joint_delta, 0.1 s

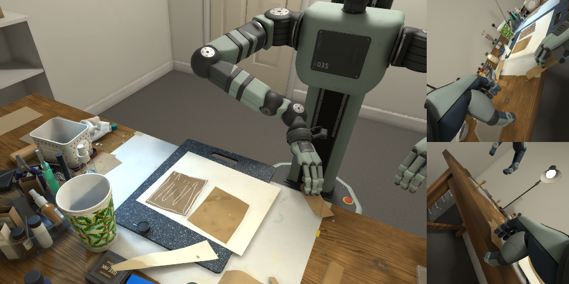R joints 81 28 70 120 -1 59 -86, 474 55 761, 40 26 -88, 73 49 48, 44, tips 13 13 104, 17 70 105, 3 69 105, -10 73 102. L joints 91 71 111 121 65 6 -69, 488 232 891, 15 -8 -99, -85 50 -17, 52, tips 13 -7 105, 17 -72 105, 3 -72 105, -11 -72 102. Torso joints 582. Camera 1060 101 1307, -69 -39 -60, -49 87 1

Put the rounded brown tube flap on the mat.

R468480392481146475245493t500503500i500495500m500495500r500495500 L495502498501495504497499t500500500i500500500m500500500r500500500 T503
